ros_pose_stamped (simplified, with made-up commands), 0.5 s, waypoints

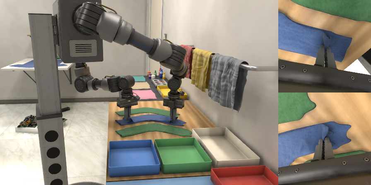R 537 -144 25, 0 -1 -100, 64 -77 1, 3. L 300 -37 26, 2 -2 -100, -99 -11 -2, 4. Base. Camera -136 -1211 537, 38 88 -28, 92 -39 1
right_pose: {position: {x: 0.5370, y: -0.1437, z: 0.0254}, orientation: {x: 0.941, y: 0.339, z: 0.000, w: 0.003}}
right_gripper: {position: 0.0034}
left_pose: {position: {x: 0.3004, y: -0.0367, z: 0.0255}, orientation: {x: 0.745, y: -0.667, z: 0.016, w: 0.002}}
left_gripper: {position: 0.0040}
base: {forward: 0.0000, left: 0.0000, turn_left: 0.000}

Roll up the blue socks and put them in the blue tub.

right_pose: {position: {x: 0.5361, y: -0.1460, z: 0.0215}, orientation: {x: 0.940, y: 0.340, z: 0.002, w: 0.004}}
right_gripper: {position: 0.0023}
left_pose: {position: {x: 0.2994, y: -0.0389, z: 0.0208}, orientation: {x: 0.745, y: -0.667, z: 0.001, w: 0.000}}
left_gripper: {position: 0.0030}
